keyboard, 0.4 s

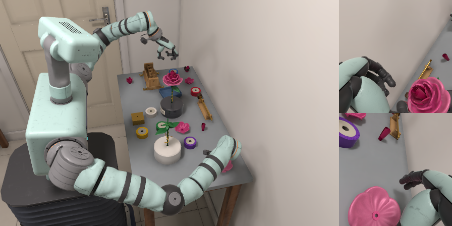R 233 904 731, 0 100 0, 27 0 96, 81, tips 13 -21 98, 18 100 98, 3 100 100. L -2 646 1089, -1 100 0, -100 -1 4, 16, tips 14 -20 90, 14 -59 91, 5 -37 62. Base. Camera 1754, 1 67 75, 100 -1 0

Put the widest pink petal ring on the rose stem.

R> d1 f33
